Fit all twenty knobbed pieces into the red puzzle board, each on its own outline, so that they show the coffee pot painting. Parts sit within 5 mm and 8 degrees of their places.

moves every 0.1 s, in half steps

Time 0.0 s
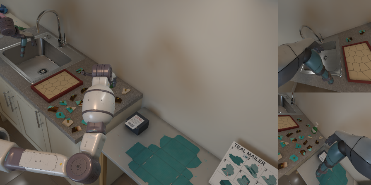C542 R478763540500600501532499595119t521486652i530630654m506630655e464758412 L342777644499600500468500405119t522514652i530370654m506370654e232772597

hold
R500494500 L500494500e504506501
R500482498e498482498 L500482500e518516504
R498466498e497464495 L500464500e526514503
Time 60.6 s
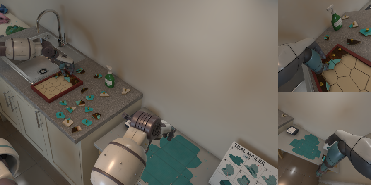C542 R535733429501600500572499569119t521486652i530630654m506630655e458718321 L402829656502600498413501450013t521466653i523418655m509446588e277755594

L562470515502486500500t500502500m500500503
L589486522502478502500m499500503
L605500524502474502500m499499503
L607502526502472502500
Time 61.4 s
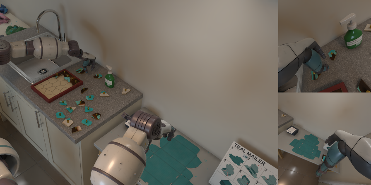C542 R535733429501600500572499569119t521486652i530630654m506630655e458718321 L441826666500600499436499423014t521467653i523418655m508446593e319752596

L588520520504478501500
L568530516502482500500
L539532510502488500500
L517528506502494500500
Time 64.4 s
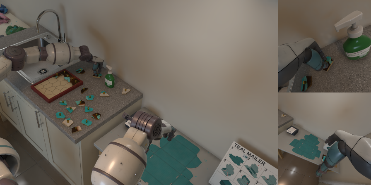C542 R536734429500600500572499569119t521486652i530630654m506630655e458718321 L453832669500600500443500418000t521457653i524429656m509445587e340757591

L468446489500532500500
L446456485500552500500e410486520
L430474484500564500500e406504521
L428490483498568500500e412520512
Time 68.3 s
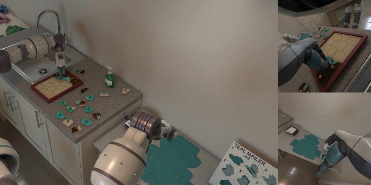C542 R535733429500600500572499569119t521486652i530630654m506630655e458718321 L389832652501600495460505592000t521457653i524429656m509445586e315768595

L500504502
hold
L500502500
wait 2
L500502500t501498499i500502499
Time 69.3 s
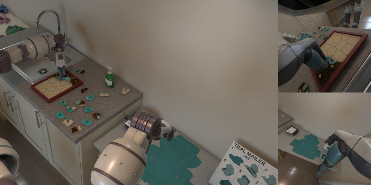C542 R535733429500600500572499569119t521486652i530630654m506630655e458718321 L389832652501600495460505592001t521458653i524428656m509445586e315769595

L500500500t500502500i499495500
L500494500t500506500i499494499
L502484498t500510500i499493499m500500504
L510472490500492500500t500509500i499493499m500500503
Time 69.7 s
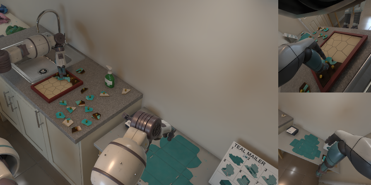C542 R535733429500600500572499569119t521486652i530630654m506630655e458718321 L390830651501600495460505591011t521465653i523421655m509446588e315768595

L521466476500482500500t500504500m500500503e454484505
L538474453502462500500i500498500m500500503e419490506
L557486430502446500500t500499500e398498499
L566494418500436498500m500500503e400502498
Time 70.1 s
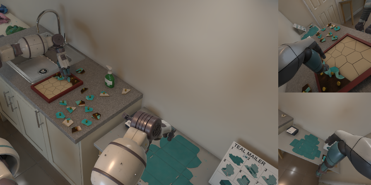C542 R535733429500600500572499569119t521486652i530630654m506630655e458718321 L399826641500600497434502575015t521467653i523417655m509446591e301766596

L569498414501434496500e413498496
L571500415499434496500e426496493
L570498416501436496500e444490495
L568498420501440496500e462484496
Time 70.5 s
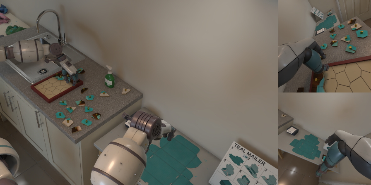C542 R535733429500600500572499569119t521486652i530630654m506630655e458718321 L413826623501600499407501538015t521467653i523417655m509446593e287764595

L563500423500442498500e480472500
L560498429498446498500e494468501
L555500432500450498500e505472503
L552500435500452498500
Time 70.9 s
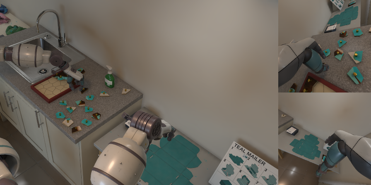C542 R535733429500600500572499569119t521486652i530630654m506630655e458718321 L425826609501600499400501500015t521467653i523417655m509446593e286758596

L552502435500452498500e526504503
L556498436500452498500e536528501
L557502430500448500500e553550501
L562504425502442500500e575548501
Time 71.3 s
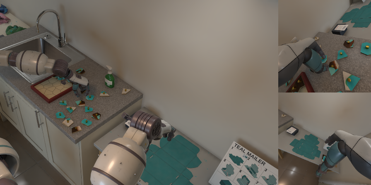C542 R535733429500600500572500569119t521486652i530630654m506630655e458718321 L436826595501600499407501464015t521467653i523417655m509446593e294763596

L570502420502438500500e600532500
L574498417502436500500e619518496
L573500415502436502500e637516487
L572502417502436502500e648518477
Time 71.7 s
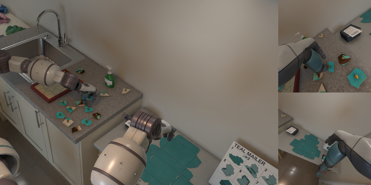C542 R535733429501600500572500569119t521486652i530630654m506630655e458718321 L450826578501600500433501426015t521467653i523417655m509446593e317768595

L565510424502440502500e643520470
L554522438502450502500e619522467
L536534456499466504500e586524471
L519532475500482502500
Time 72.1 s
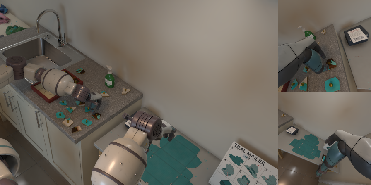C542 R536734429500600500572500569119t521486652i530630654m506630655e458718321 L460831566500600500459500409015t521467653i523417655m509446593e340773589

L506526491502492502500
L501516496
L500508500500500500500
hold
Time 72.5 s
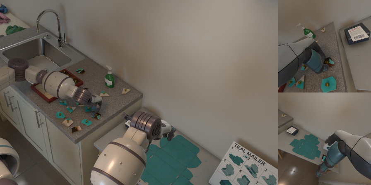C542 R535733429501600500572499569119t521486652i530630654m506630655e458718321 L460834566500600500461500408015t521467653i523417655m509446593e343775587

hold
hold
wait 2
L500506500t500496500i500505500
L500512502t500495500i500506500
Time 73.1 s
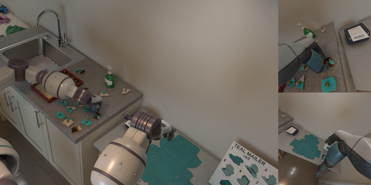C542 R535733429500600500572499569119t521486652i530630654m506630655e458718321 L460834566500600500460500408012t521465653i523420655m509446593e343775587

L500516502t500495500i500507500
L500516502t500495500i501507500
L500514500t500495500i501507500
L500510500t500495500i501507500
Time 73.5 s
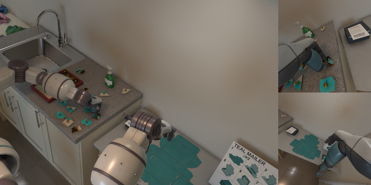C542 R535733429500600500572499569119t521486652i530630654m506630655e458718321 L460838566500600500460500408001t521459653i524428656m509446593e343777587

Lt500495500i501507500
Lt500498499i500503499
L500504500t501497499i501505498m500500498
Li501505497m500501496
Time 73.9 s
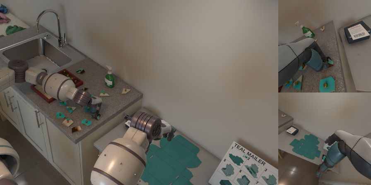C542 R535733429500600500572499569119t521486652i530630654m506630655e458718321 L460838566500600500461500408000t521459654i524432656m509446591e343777587

Li501502498
L500502498m500500496
L500494500
L500484500
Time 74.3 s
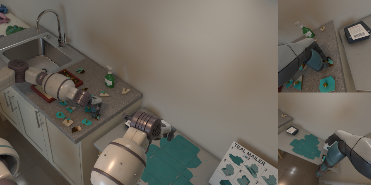C542 R535733429500600500572499569119t521486652i530630654m506630655e458718321 L460837566500600500460500408000t522459654i525430655m509446587e343777587

L499464504500504500500e496474507
L491448512500510500500e483464513
L470444535500524500500t500496499i500503499m500500499e442462525
L449454557500542500500e399468532
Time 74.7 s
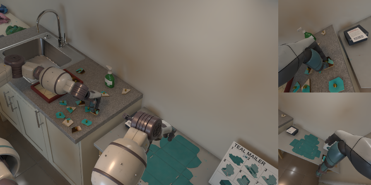C542 R536734429500600501572499569119t521486652i530630654m506630655e458718321 L457827571500600501449500414000t521458653i525430655m509446586e338771590

L436474575498554500500e368476534
L430490582498560500500e360482526
L427500585498560500500e362484516
L429500585498560498500e372484508
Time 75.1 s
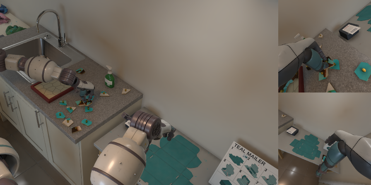C542 R535733430501600501572499569119t521486652i530630654m506630655e458718321 L443825588499600500418499442000t521458653i524430655m509446586e311767596

L430502582498560500500
L430502580498560500500
L435498576498556498500e423478496
L440500575498552498500e442480496
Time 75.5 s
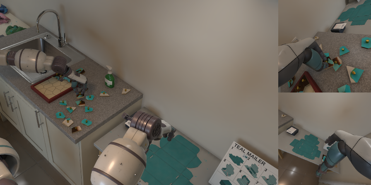C542 R535733429500600501572499569119t521486652i530630654m506630655e458718321 L429825603499600500402500480000t521458653i524430655m509446586e291763596

L442500574498552500500
L440502573498552500500
L438500573498554500500
L433502578500556502500
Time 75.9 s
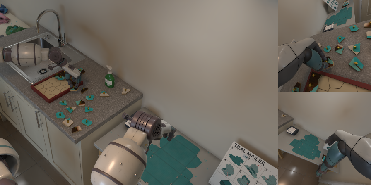C542 R535733429500600500572499569119t521486652i530630654m506630655e458718321 L416825619500600500402500519000t521458653i524430655m509446586e284764595

L435502578500556502500e512512500
L443510568500550502500e522508502
L457514552500540502500
L473522531500524502500
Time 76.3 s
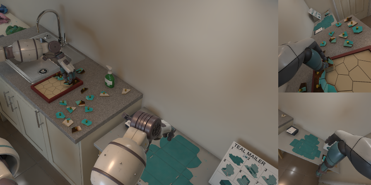C542 R535733429501600500572499569119t521486652i530630654m506630655e458718321 L406826632500600500413500550000t521458653i524430655m509446586e286767595

L489522514500512502500
L495518503
L498508502
L500504500
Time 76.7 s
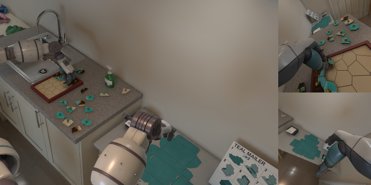C542 R535733429500600500572499569119t521486652i530630654m506630655e458718321 L405829633500600500415500552000t521458653i524430655m509446586e288768595

L500502500500500502500
hold
L500500500t501496499
hold
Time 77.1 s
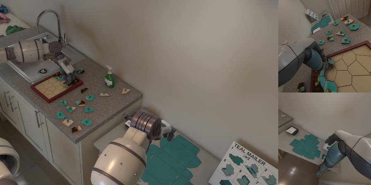C542 R535733429500600500572499569119t521486652i530630654m506630655e458718321 L405830633499600500415499552000t521458653i524430655m509446586e288768595

hold
hold
hold
L502502500498498498500
L502504498
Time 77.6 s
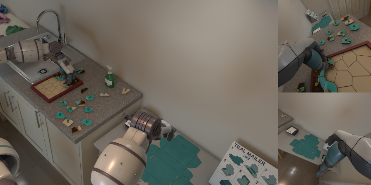C542 R535733429500600500572499569119t521486652i530630654m506630655e458718321 L405830633500600499414500552000t521458653i524430655m509446586e288769595

L500506500498500498500
L500508500
L500510500
L502508500
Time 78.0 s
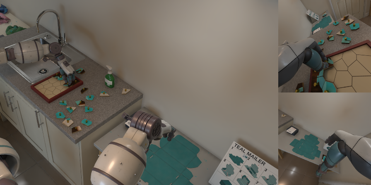C542 R535733429500600500572499569119t521486652i530630654m506630655e458718321 L405832633501600499415501552000t521458653i524430655m509446586e288770595

L506506501
L506506501
L504506501
hold
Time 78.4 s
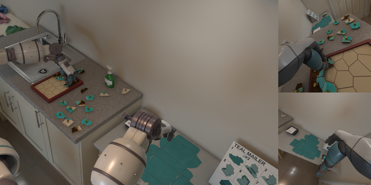C542 R535733429500600500572499569119t521486652i530630654m506630655e458718321 L406833633501600499415501552000t522458653i524430655m509446586e289770595

L502502500
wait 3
Lt500498500i500501500
Lt500501500i500499500
hold
Lt500501500i500499500
L500500500t500501500i500499500
L500494500t500503500i500497500
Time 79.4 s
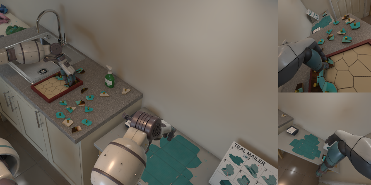C542 R535733429500600500572499569119t521486652i530630654m506630655e458718321 L406833633501600499415501552002t521460653i524428655m509446586e290770595

L502484498t500506500i499493500m500500501
L509466498500494500500t500508500i498490500m500500504
L518452493500486500500t500505500m500500503e497474504
L546458485500464500500t500502500m500500503
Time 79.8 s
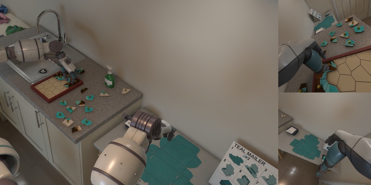C542 R535733429500600500572499569119t521486652i530630654m506630655e458718321 L409825632501600499411501545014t521467653i523419655m509446589e289768595

L575472475500444500500m500500503
L588490469500434500500i500499500
L588496471500434498500m499500502e520476504
L584500470500438498500
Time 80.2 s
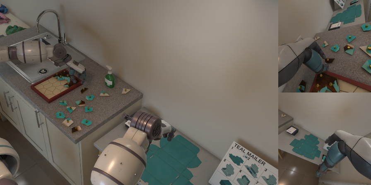C542 R535733429500600500572500569119t521486652i530630654m506630655e458718321 L426823626500600499400500501015t521467653i523417655m509446592e292763596

L579498471502440498500m500500501
L577502471502440500500
L581502472502438500500e565518501
L586500471502436498500e580544496
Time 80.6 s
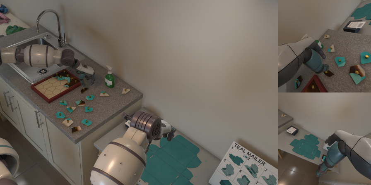C542 R535733429501600500572499569119t521486652i530630654m506630655e458718321 L443823620500600499409499458015t521467653i523417655m509446593e303761597

L590506472502432500500
L594500470502430500500
L594504468504428501500
L594502468504428501500e641502472
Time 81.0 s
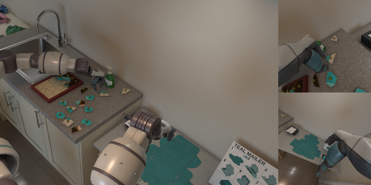C542 R535733429501600500572500569119t521486652i530630654m506630655e458717321 L462823614501600499441500419015t521467653i523417655m509446593e325766594

L594502468504428503500e649496459
L590502470502432502500e652500448
L577502473502442502500e634500444
L559504480502454502500
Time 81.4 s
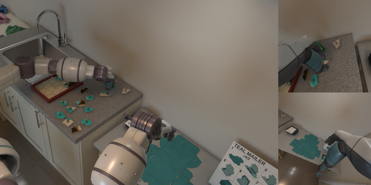C542 R536734429500600500572500569119t521486652i530630654m506630655e458717321 L479823608500600499482499402015t521467653i523417655m509446593e354766584

L539506488504468501500
L524506493502480500500
L509508496
L502506498
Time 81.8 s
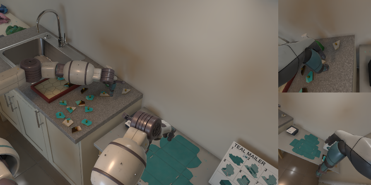C542 R535733429500600500572499569119t521486652i530630654m506630655e458718321 L483824607500600500494500400015t521467653i523417655m509446593e365767578

L500504500502500500500
hold
hold
B502499500
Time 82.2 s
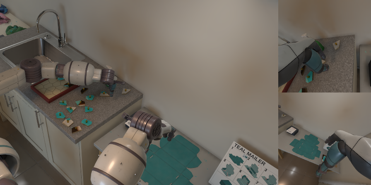C542 R535733429500600500572499569119t521486652i530630654m506630655e458718321 L484825607500600500494500400015t521467653i523417655m509446593e365767578

B512497500
B526495500
B535493500
B533493500
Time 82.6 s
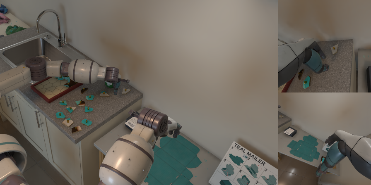C542 R544733435501600501572499569119t521486652i530630654m506630655e466718326 L492824612500600501494501400015t521467653i523417655m509446593e373767582

B521495500
hold
hold
hold
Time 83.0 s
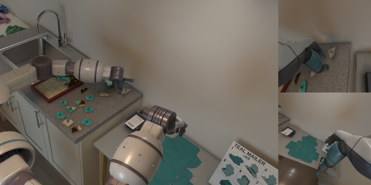C542 R547733436500600500572499569119t521486652i530630654m506630655e471717329 L496824614500600500494500400015t521467653i523417655m509446593e378767585

hold
hold
hold
hold
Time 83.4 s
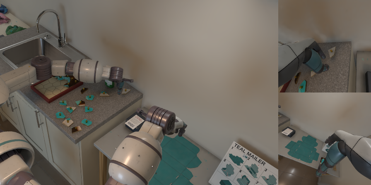C542 R549734437500600500572500569119t521486652i530630654m506630655e470718328 L496826614499600500494500400015t521467653i523417655m509446593e378767585

hold
hold
hold
L507504507500498500500
